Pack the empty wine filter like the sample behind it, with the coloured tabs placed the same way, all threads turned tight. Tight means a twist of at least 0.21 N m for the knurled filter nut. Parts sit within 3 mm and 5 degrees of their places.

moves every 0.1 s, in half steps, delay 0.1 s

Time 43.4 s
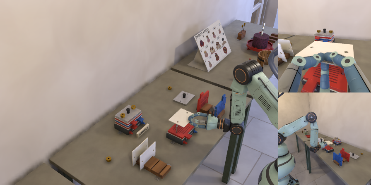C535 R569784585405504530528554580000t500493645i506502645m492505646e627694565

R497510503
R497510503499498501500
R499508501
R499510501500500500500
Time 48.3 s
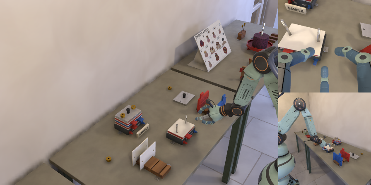C535 R587789597438565543571524566049t500468646i528516647m472516647e640666543

R537476547491520464500
R526484533491514479500
R522488529492512483500
R522488529493512484500
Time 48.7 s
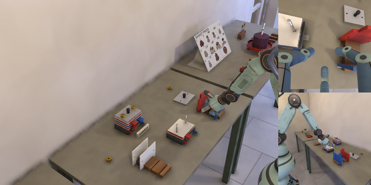C535 R596784607464581547583506555049t500468646i528516647m472516647e644660536

R525486532493514484500
R534482545482518481500
R546478559469524480500
R551478567459526484500
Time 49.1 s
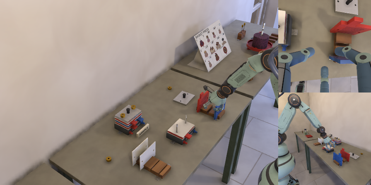C535 R603781615480588543589498545049t500468646i528516647m472516647e644661537

R558480572456526486500
R558482569452524493500
R557484568449520502500
R554490565449514510500
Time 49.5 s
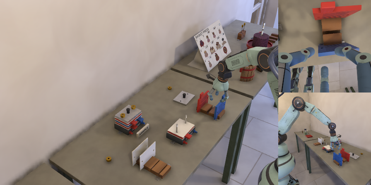C535 R615777629495599514596502527049t500468646i528516647m472516647e646669551

R553496563450510517500
R543500548459504520500
R529506530470498518500
R514506514484498510500
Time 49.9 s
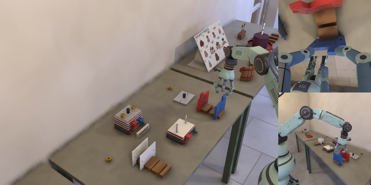C535 R626776641483596479597520516049t500468646i528516647m472516647e652688572

R504504504
hold
R500500500
Rt500503500i497498500m503498500
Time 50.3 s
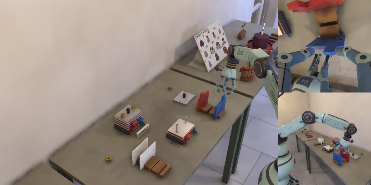C535 R627776643479594472596525515049t500468646i528516647m472516647e654695577

R499516501t500505500i496498500m504498500
R499534501i496498500m504498500
R500540500t500504500i496498500m504498500
R500536500500502500500t500504500i496497500m504498500
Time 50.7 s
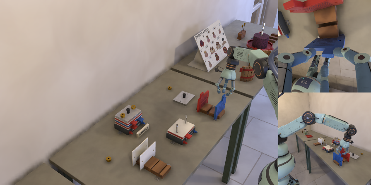C535 R627780643480594472596525515041t500472646i525515647m475514647e654697578

R500524500t500504500i496497500m504497500
R500516500t500504500i496497500m504497500
R500508500t500504500i495498500m504497500
Rt500504500i495498500m504498500
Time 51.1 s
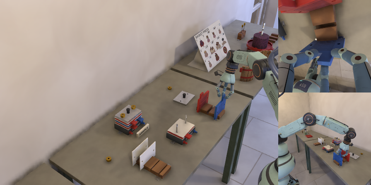C535 R627786643479594472596525514031t500477646i521511647m480512647e654698579

Rt500504500i495498500m504498500
Rt500504500i495497500m505498500
Rt500504500i499500500m501500500
Rt500504500i500500499
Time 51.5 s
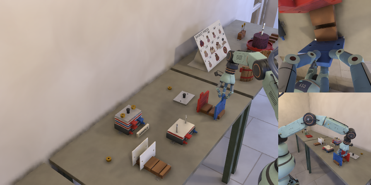C535 R627786643479594472596525514021t500483646i516509647m483509647e654699579

Rt500504500
Rt500504500
Rt500504500
Rt500504500
Rt500505500
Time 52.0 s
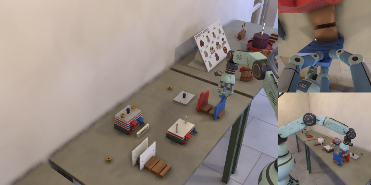C535 R627786643479594472596525514017t500489647i517509646m483510647e654699579

Rt500501500m502499499
Rt500507495i489494494m513492493
Rt500517488i476487485m526485483
Rt500525482i468483476m534480473
Ri477490484m533478473
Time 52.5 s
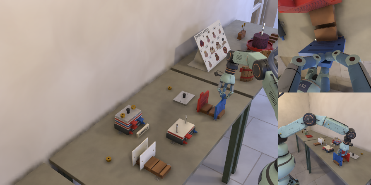C535 R627786643479594472596525514006t500494644i508502641m486511646e654699579

R500498500t500521485i477490482m531478474
R500486500m531477474
R499468499
R494446494506500497500
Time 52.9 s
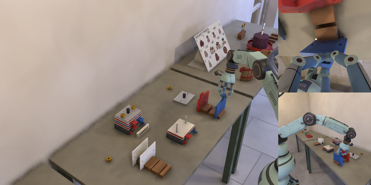C535 R627783643480594472596525514004t500494644i507501641m486511646e654697578

R490432487516502493500
R478440474530504488500
R467458460541504482500
R461468451548500484500
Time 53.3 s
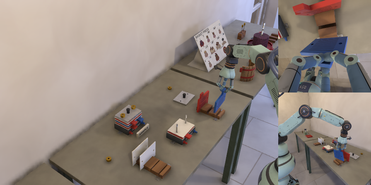C535 R623771638488599493598513516004t500494644i507501641m487511646e651678563

R459472448553494491500
R460476447552490497500
R460480447552486502500
R460482447548484509500
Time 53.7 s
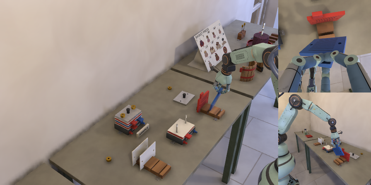C535 R615766629491596527597503524004t500494644i507501641m487511646e649664545

R460484447545482515500t500521486m530476474
R466488455536484515500
R471494467525486515500
R479496476520490515500
